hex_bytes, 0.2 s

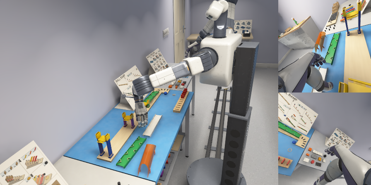R 441 509 1810, 0 100 0, -81 0 58, 96, tips 15 -12 123, 21 106 124, 4 106 125, -13 107 122, -28 104 102. L -72 755 1149, -10 99 -3, -25 0 97, 69, tips 15 -5 124, 21 -88 126, 4 -88 125, -12 -89 121, -28 -91 109. Base. Camera 842, -4 42 91, 100 9 0

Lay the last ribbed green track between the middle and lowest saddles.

80080080080080080000080080080080080080080080080080080080080080080091960987883E7FE56749E800800800800800800800800800800800800800800800800800800
